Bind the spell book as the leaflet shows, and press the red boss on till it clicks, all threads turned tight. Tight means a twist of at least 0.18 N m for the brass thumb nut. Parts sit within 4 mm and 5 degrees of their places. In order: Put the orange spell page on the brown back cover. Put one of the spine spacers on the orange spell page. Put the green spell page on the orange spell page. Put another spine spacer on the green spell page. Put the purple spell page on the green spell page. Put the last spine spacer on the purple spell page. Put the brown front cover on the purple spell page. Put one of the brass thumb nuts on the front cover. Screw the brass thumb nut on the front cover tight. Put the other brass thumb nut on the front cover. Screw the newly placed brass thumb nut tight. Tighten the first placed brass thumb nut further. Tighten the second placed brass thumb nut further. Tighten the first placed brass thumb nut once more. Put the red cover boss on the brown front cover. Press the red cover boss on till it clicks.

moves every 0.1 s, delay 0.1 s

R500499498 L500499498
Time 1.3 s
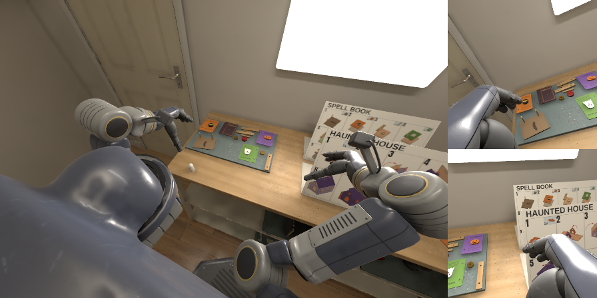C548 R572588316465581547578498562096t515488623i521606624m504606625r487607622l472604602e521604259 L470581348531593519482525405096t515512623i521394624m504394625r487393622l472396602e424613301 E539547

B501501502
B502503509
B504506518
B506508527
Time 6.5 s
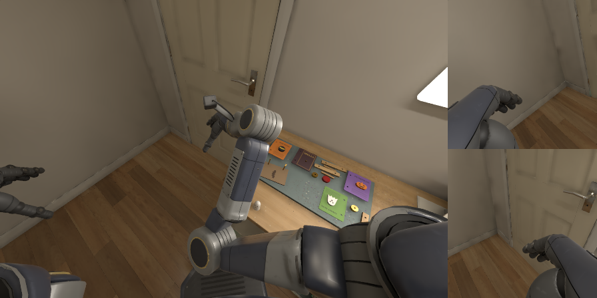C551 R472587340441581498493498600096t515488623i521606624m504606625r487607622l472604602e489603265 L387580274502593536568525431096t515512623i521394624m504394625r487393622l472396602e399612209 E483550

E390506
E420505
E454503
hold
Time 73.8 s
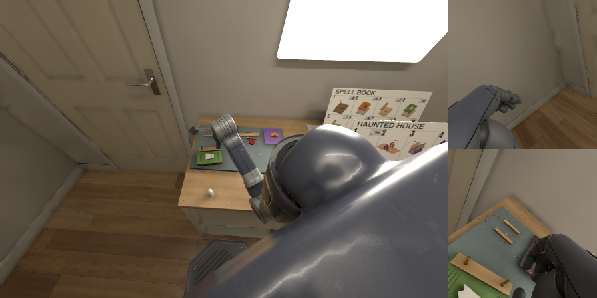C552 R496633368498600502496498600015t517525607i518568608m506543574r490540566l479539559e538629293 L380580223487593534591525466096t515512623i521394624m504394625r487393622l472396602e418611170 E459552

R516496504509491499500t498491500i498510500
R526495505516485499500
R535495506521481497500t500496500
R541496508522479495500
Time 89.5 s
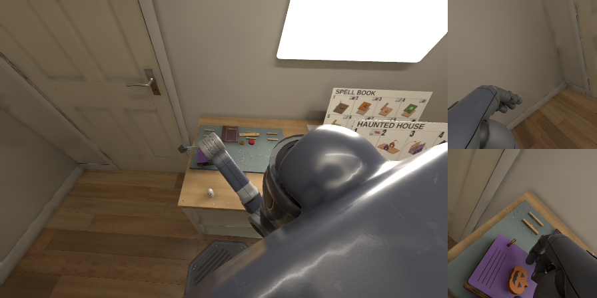C552 R487641357500600501494499600030t516516607i516578608m506544574r490540566l479539559e536631284 L380580223487593534591525466096t515512623i521394624m504394625r487393622l472396602e418611170 E459552

R501478500
R501483500
hold
hold
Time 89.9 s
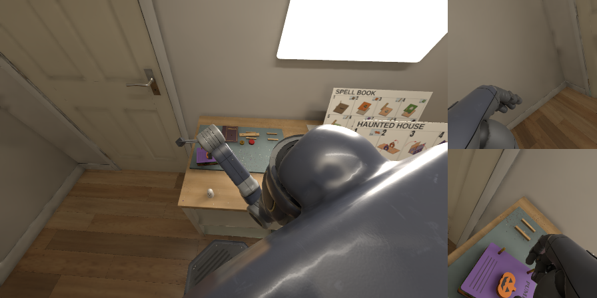C552 R487633357500600501494499600030t516516607i516578608m506544574r490540566l479539559e536630290 L380580223487593534591525466096t515512623i521394624m504394625r487393622l472396602e418611170 E459552

hold
R512497505508500501500t501508500i501492500
R524494512517500503500t501505500i500499500
R534493517522501504500t501504499i501497499m500500498r500500499l500500499
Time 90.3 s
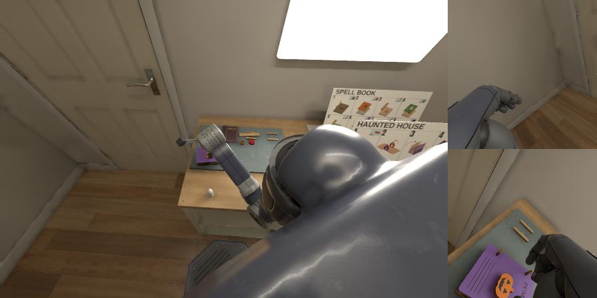C552 R490632359499600509493491599025t516519607i516575608m506544574r490540566l479539559e536631280 L380580223487593534591525466096t515512623i521394624m504394625r487393622l472396602e418611170 E459552

R540495520525501504500t501502500i501495500m500500501r500500501l500499500
R546498524524501504500t500502500i500495500m500500501l500500501
R551501528520501504500i500495500r500500501l500500501
R554503532512502502500i500496500
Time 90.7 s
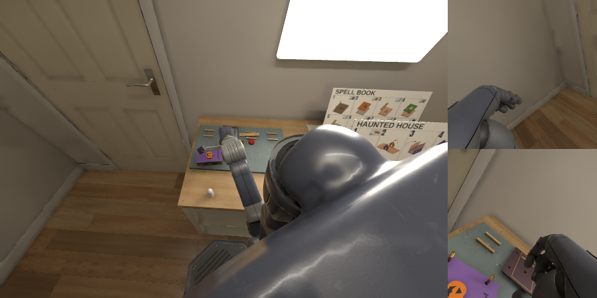C552 R508630370494591542496458591019t517522607i517570608m506544574r490540566l479539560e530629256 L380580223487593534591525466096t515512623i521394624m504394625r487393622l472396602e417611171 E459552

R555505534504502501500t500503500
R553507535494502500500
R552510535485502499500t500500499i500498499
R549514535478501497500i500499500
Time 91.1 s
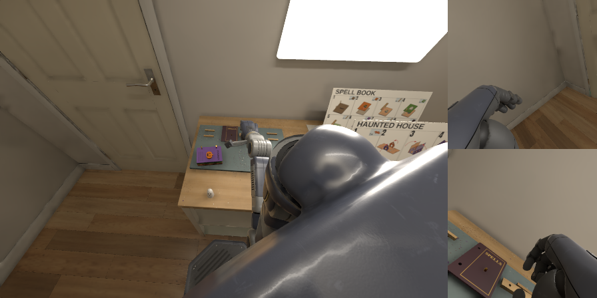C552 R531633384495591542499458591015t516525607i517567608m506544574r490540566l479539560e533631274 L380580223487593534591525466096t515512623i521394624m504394625r487393622l472396602e417611170 E459552

R546519533472501496500t500500499e530490577
R537520526474501496500t501503499i501497499m500500498r500500498l500500498
R527519518482501497500t501505499i501496498m500500497r500500497l501500497
R513513509490501498500t501502501i500501500m500500501r499500500l501500500
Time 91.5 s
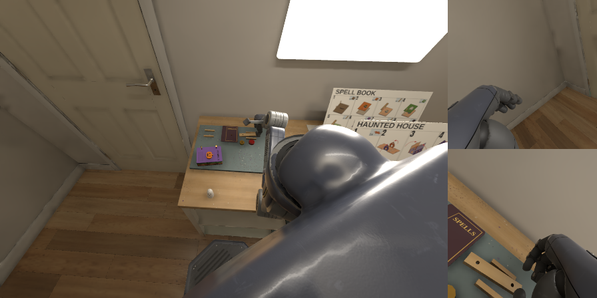C552 R549642395499600505499494600013t517526606i518565607m506544573r490540565l478539559e544627299 L380580223487593534591525466096t515512623i521394624m504394625r487393622l472396602e417611170 E459552

R504504502t500500501m500500502r500500501l500500501
Rm500500502
R500499499
hold
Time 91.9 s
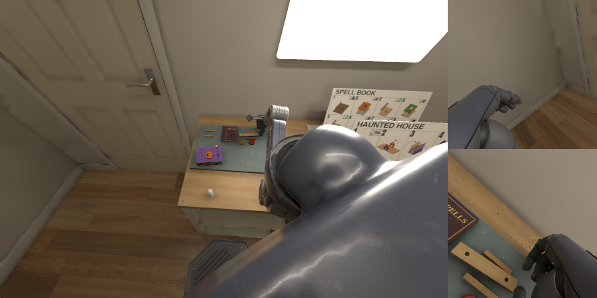C552 R552644396500600500499500600013t517527606i518567608m506543574r490540566l478539559e545626301 L380580223487593534591525466096t515512623i521394624m504394625r487393622l472396602e418611170 E459552

R502504499
R504509498501500500500
R504512498
R501512499
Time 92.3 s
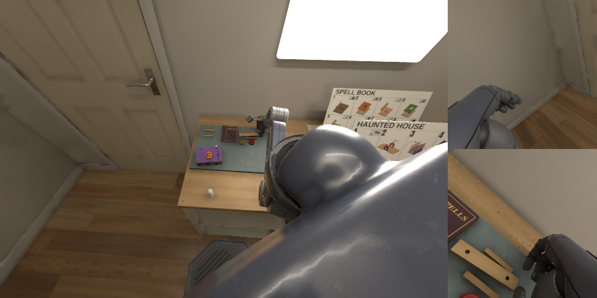C552 R553647396500600500499500600013t517527606i518567608m506543574r490540566l478539559e544627299 L380580223487593534591525466096t515512623i521394624m504394625r487393622l472396602e417611170 E459552

R500511500
R500509500
R500507499
R500506499
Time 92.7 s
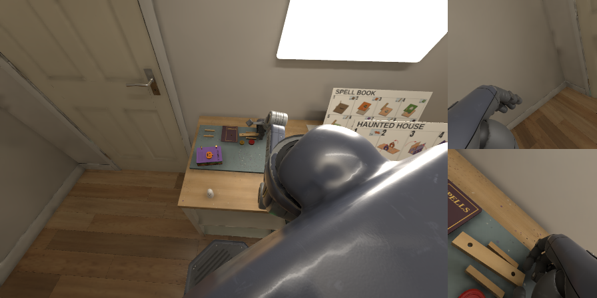C552 R553652396500600500499500600013t517527606i518567608m506543574r490540566l478539559e543627298 L380580223487593534591525466096t515512623i521394624m504394625r487393622l472396602e418611170 E459552

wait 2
R501501499
hold
Rt501501500i500499501
Rt500505500i500496500
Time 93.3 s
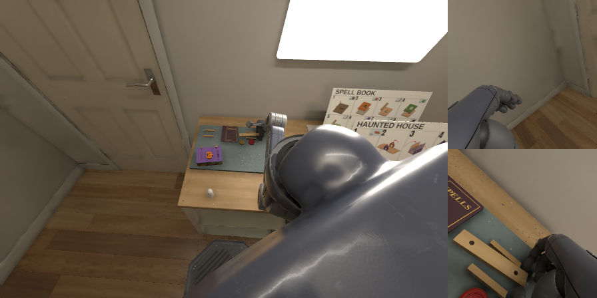C552 R553653396500600501499499600013t517527606i518567607m506543574r490540566l478539559e543627298 L380580223487593534591525466096t515512623i521394624m504394625r487393622l472396602e418611170 E459552

hold
Ri500495500
Rt500498500i500496500
Rt500498500i500499500
